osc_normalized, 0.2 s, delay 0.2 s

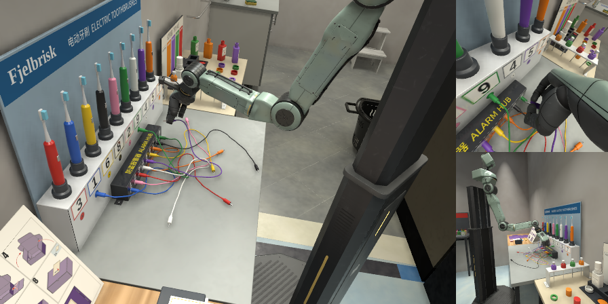R 613 205 127, -2 38 -93, 80 -56 -24, 0, tips 23 43 128, 24 68 130, 8 54 75, -13 52 68. Base. Camera -314 815 844, 55 -58 -60, -66 -75 11

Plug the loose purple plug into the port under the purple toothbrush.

[0.174, -0.127, -0.057, 0.016, 0.025, -0.135, 1.00, 0.000, 0.000, 0.000, 0.000, 0.000, 0.000, 0.000, 0.000, 0.000, 0.000, 0.000, 0.000, 0.000, 0.000, 0.000]
